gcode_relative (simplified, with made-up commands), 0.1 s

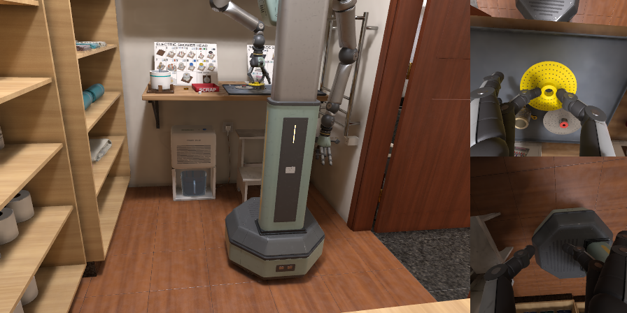R 145 -285 534, -1 8 -100, -100 0 1, 44, tips 0 -31 145, 23 102 129, 0 30 147, -23 102 129. L 470 52 931, 0 -1 -100, -1 100 -1, 23, tips 0 21 145, 23 -78 145, 0 -19 146, -23 -86 142. Base. Camera -1516 474 1220, 92 -14 -37, -14 -99 4

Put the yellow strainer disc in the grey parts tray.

T1 G91 G1 X0.0 Y0.0 Z0.0 A0.0 B0.0 C0.0 S44.1
T2 G91 G1 X0.3 Y0.0 Z-8.7 A0.0 B0.0 C0.0 S8.0
